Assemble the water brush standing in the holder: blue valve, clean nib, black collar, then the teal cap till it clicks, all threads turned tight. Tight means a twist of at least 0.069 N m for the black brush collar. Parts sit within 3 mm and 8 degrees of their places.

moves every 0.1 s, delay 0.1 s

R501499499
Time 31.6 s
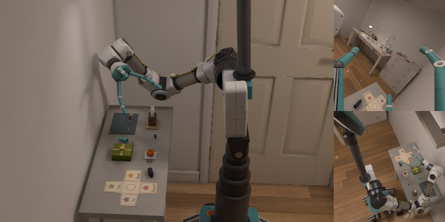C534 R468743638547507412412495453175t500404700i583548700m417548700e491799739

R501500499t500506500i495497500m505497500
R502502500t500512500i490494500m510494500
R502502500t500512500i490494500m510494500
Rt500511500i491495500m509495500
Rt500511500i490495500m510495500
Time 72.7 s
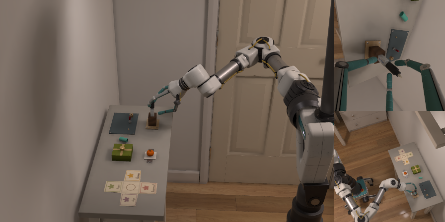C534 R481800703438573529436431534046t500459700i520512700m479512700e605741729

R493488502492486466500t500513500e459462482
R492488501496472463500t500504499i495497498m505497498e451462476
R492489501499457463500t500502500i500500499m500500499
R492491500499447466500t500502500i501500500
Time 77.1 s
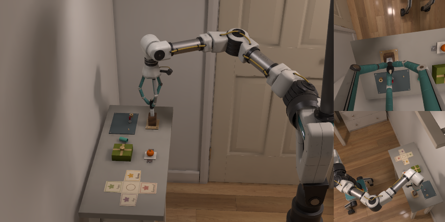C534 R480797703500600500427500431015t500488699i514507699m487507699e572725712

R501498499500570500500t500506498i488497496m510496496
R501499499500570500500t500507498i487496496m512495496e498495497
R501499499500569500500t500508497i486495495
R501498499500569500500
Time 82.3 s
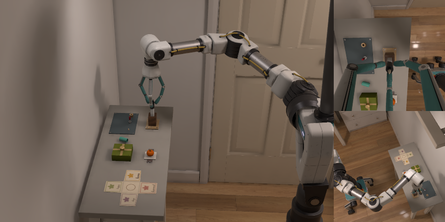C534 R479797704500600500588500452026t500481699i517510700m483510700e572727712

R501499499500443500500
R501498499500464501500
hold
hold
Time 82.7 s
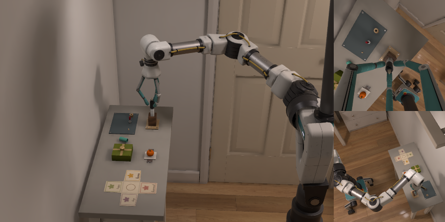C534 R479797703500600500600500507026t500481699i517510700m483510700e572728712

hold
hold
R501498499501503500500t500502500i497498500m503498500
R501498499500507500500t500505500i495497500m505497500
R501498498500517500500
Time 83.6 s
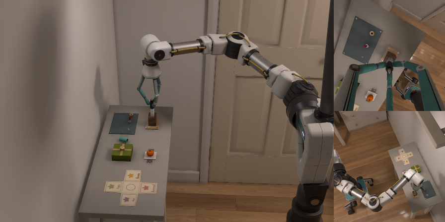C534 R479797703500600500599500483017t500485700i514507700m488508700e572729713

R501499499500568500500m512491495e498495497
R501499499500569500500i486494495
R501498499500569500500e497494497
R501499499499569500500
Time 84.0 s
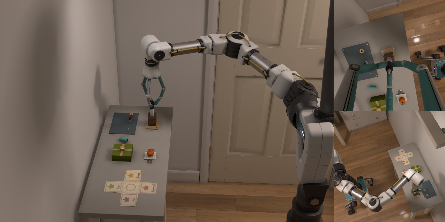C534 R479797704500600500568500427015t500486699i513506699m489508699e572728712

R501498499499569500500e498497498
R501499498500569500500
R501498498500569500500e497495497
R501499498500569500500
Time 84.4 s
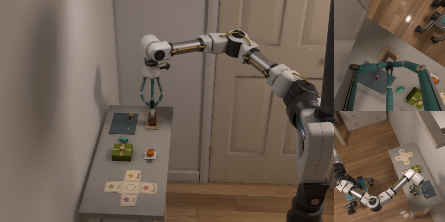C534 R479797704500600500497500400015t500486699i513507699m489508699e572726712

R501498499499569500500e498494497
R502499499499570500500
R502498499500570500500
R501498499500570500500
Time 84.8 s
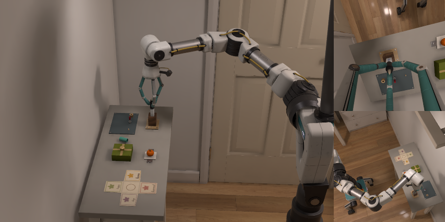C534 R479797703500600500420500439015t500486699i513506699m489508699e572724712

R501498499500569500500t500508497i485495495m511490495e497496497
R501499499500569500500
R501499499500569500500
R502499499499569500500e498497498
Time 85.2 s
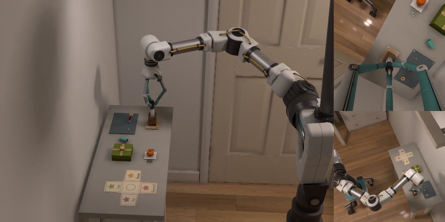C534 R479797704500600500401500514015t500486699i512507699m488507699e572723711

R502499499499569500500i487494495m513493495
R502498499500569500500e499494497
R501498498500569500500
R501498498500569500500
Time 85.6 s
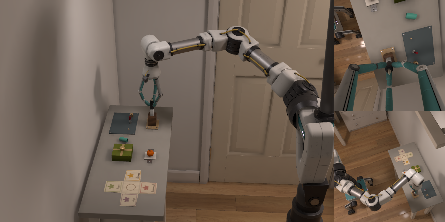C534 R480798704500600500440500580015t500486698i512507699m488507699e572722711

R501499498500570500500e498494496
R501499499500570500500
R501498499500569500500
R501499499500569500500e498495496
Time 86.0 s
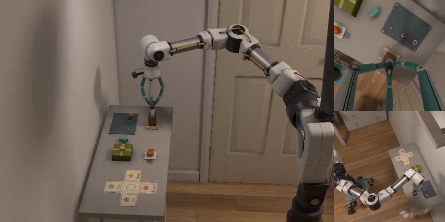C534 R479798703500600500515500599015t500486698i512507699m488507699e572719710

R501499499500566500500
R501498499500548500500
hold
hold
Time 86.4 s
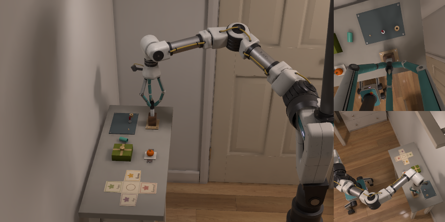C534 R479798704500600500577500564015t500486698i512507699m488507699e572717709

hold
hold
hold
R501498498500496500500t500504499i493497498m506495498
R501498498500491500500t500501500i500500501m500500501
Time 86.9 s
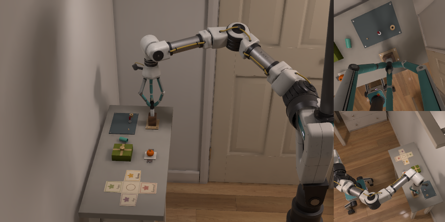C534 R479798704500600500582500557015t500486698i512507699m488507699e572717709

R501499499500480501500t500499500i501500500m499501500
R502499499500468501500t500498500i501501500m499501500e499505502
R502499499500454500500t500498500i501501499m499501499
R502498499501443500500t500498500i502501500m499501500
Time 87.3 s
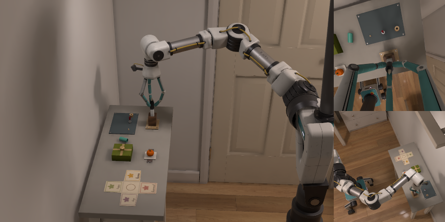C534 R479798703500600500570500572019t500484699i513508700m486508700e572718709

R501499499501436500500e499507501
R501499499500433500500i502501500m498501500
R501498499500432500500i502501500
R501498499500431500500t500499501e499508501
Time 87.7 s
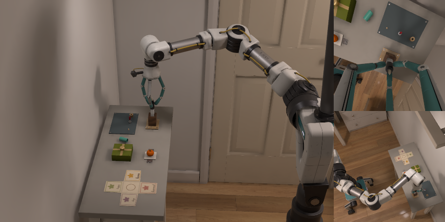C534 R479798703500600500518500598022t500482699i515509700m485509700e572720710

R501498499500431501500m499500500
R502499499500431500500e499507501
R502499498500431500500t500499500
R501498498501432500500e498506500
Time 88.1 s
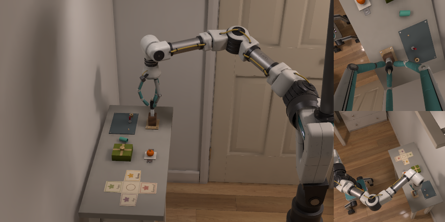C534 R479798704500600500436500577025t500481700i517510700m484510700e572722711

R501498499501432500500
R501499499500432500500e499506500
R501499499500431500500
R501499499500431500500e498503499
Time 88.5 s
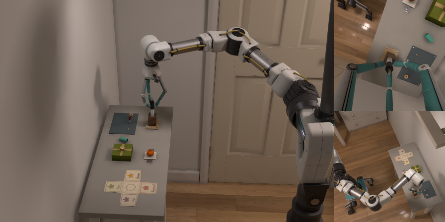C534 R480798703500600500400500510026t500480700i517510700m483510700e572724711

R501498499500431500500
R501498499500432501500
R501498498500432501500
R502499499501432500500e499505500
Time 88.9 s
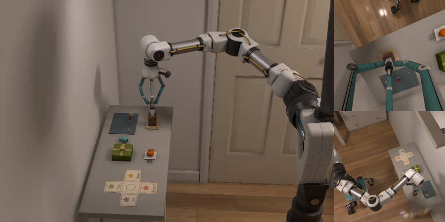C534 R479798703500600499423500436026t500480700i517510700m483510700e572725712

R502498499501431500500
R501498498501431500500
R501499498500431500500e498505499
R501498499500432500500
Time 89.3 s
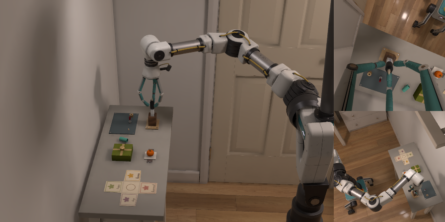C534 R480798703500600500480500402026t500480700i517510700m483510700e572726712

R501498499500432500500
R501498499501432501500e498503500
R502499499501431501500
R502499499500431501500
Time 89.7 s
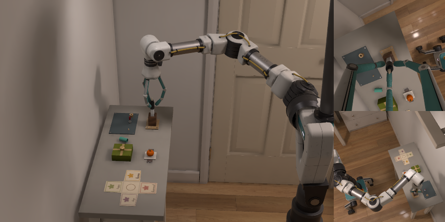C534 R479798703500600500563500422026t500480700i517510700m483510700e572728712

R502498498500431500500e497506500
R501499499500435500500
R500498499501453500500
hold
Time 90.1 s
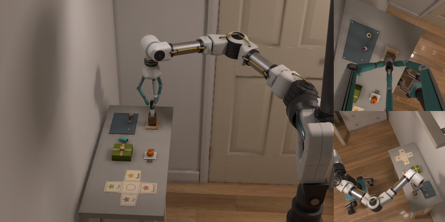C534 R480798703500600500599500489026t500480700i517510700m483510700e572729713

hold
hold
R502498498
hold
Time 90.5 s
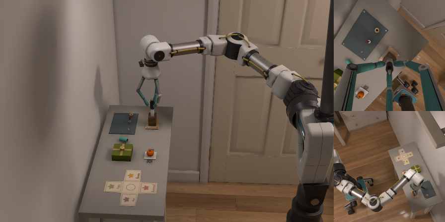C534 R479798704500600500599500511026t500480700i517510700m483510700e572730712

hold
R501498499500503500500t500505500i495497500m505497500
R501498499499507500500
R501499499499516500500t500505500
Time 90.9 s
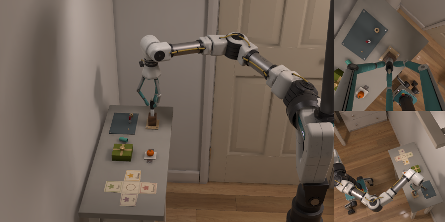C534 R480798704500600500600500509021t500483700i514508700m486508700e572729713

R501499499500527500500t500505500i499499500m501500500
R501499499500543500500t500504499i494497498m505497498
R501499499500556500500t500507497i489494496m511493496
R502499499500564500500t500510496i484492494m514490494
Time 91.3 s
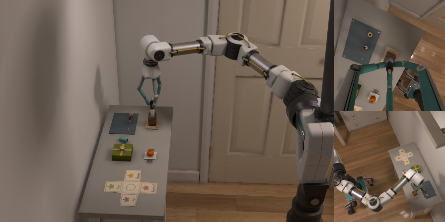C534 R479798703500600500597500475017t500486700i513507700m488508700e572730713

R502499499500567500500i485492494
R501499498500569500500t500509497
R501498498500569500500i486493495m513492495
R501498499500569500500
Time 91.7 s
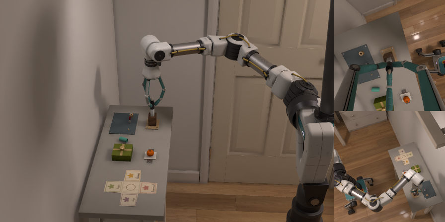C534 R480798703500600500553500415015t500486699i512507699m488507699e572731713

R501498499500569500500
R501499499500569500500
R501499499500569500500
R501499499500569500500
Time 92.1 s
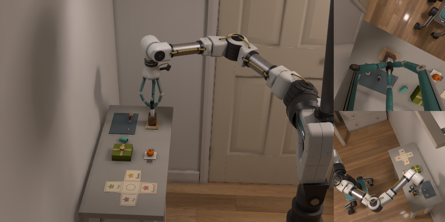C534 R480798703500600500487500401015t500486699i512507700m488507699e572731713

R501498499499570500500
R501498499499570500500
R501499499500569500500
R501499498500569500500
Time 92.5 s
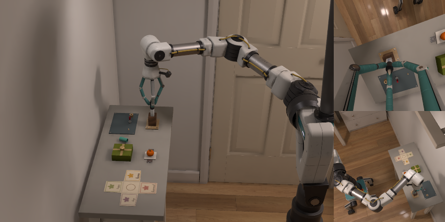C534 R479798704500600500415500448015t500486699i512507700m488507699e572732713

R501499498500569500500
R502499498500569500500
R502499499500569500500
R501499499500569500500i485494495
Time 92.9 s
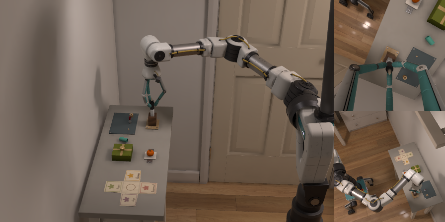C534 R480798703500600500403500523015t500486699i512507699m488507699e572733713

R501499499500569500500
R501499499500569500500
R501499499500569500500
R501499499500569501500
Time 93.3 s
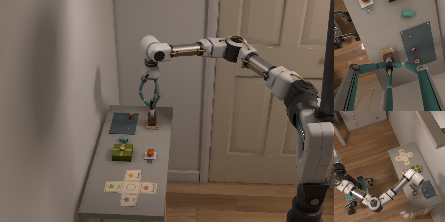C534 R480798703500600500448500585015t500486699i512507699m488507699e571733713

R501499499500569501500
R501499499500570500500
R501499499499570500500
R501499499499569500500
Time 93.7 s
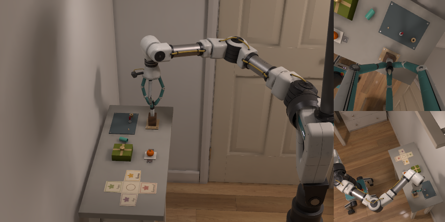C534 R480798704500600500514500599015t500486699i512507699m488507699e572734713

R501498499500565500500
R501498499500547500500
R501499498
R502499498500510500500
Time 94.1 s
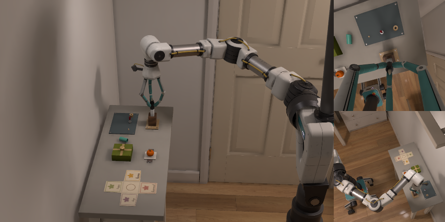C534 R479798704500600500576500565015t500487699i512508699m488507699e571735713

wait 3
R501498499
Re502468495
hold
R501499499500498500500t500504499i493496498m507496498
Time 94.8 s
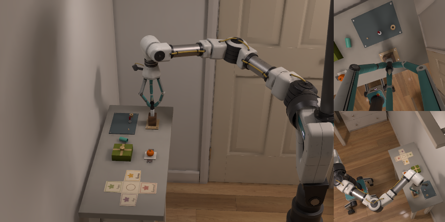C534 R480798703500600500581500558015t500486699i512508700m488507699e571735713

R501499499500495500500t500499500i500499500m501500500
R501499499500486500500i501500500m499500500
R501499499501474501500t500499500i501501500m499501500
R501499498501460501500t500498500i502501500m498501500
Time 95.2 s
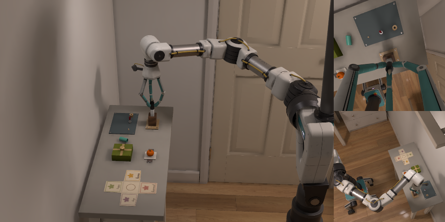C534 R479798703500600499578500563018t500485699i513508700m487507700e571735713

R502498499500447501500t500497500i502502500m498502500
R501498499500438500500i502501500m498502500e499502499
R501498499500433500500i502501500
R501498499501431500500t500499500
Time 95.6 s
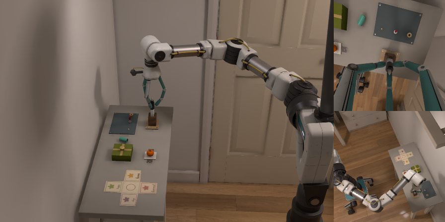C534 R480798704500600500526500597024t500482699i515510700m484510700e572736713

R501498499501430500500e497500498
R501498499501430500500t500499500
R501498498500430500500
R502499498500430500500
